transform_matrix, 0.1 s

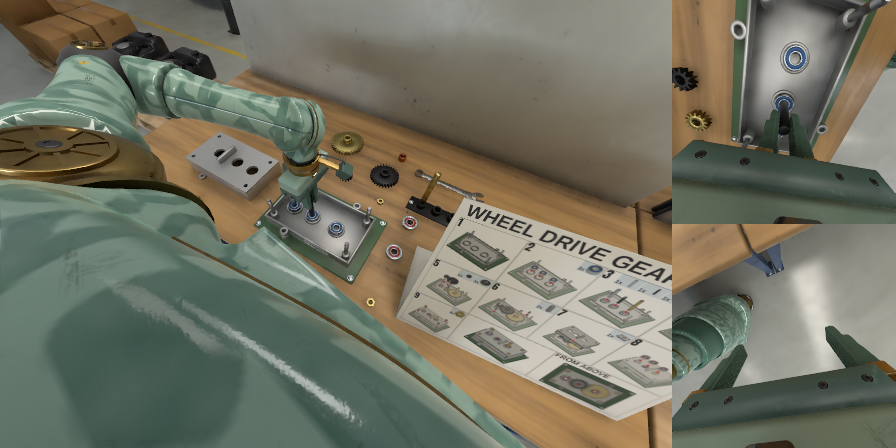R 120 -527 129, 0 -1 -100, 1 -100 1, 110. L 309 295 98, 1 0 -100, -99 -15 -1, 14. Base. Head 40 60. Camera 106 43 540, 38 32 -87, 64 -77 0
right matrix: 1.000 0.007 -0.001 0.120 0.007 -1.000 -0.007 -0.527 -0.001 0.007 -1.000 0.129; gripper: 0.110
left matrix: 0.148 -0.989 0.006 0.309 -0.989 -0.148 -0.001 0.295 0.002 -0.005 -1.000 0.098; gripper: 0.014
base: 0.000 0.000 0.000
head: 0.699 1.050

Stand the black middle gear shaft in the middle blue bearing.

right matrix: 1.000 0.007 -0.001 0.120 0.007 -1.000 -0.008 -0.527 -0.001 0.008 -1.000 0.130
left matrix: 0.148 -0.989 0.005 0.309 -0.989 -0.148 -0.001 0.295 0.002 -0.005 -1.000 0.091; gripper: 0.000
